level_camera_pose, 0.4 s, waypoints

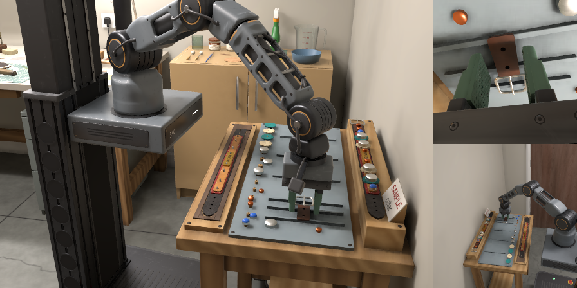R 178 498 813, 0 100 0, -98 0 20, 38. Base. Camera 528, 0 41 91, 100 1 0
R545624453500600500402500520038 B500500500

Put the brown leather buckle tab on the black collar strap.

R545627453
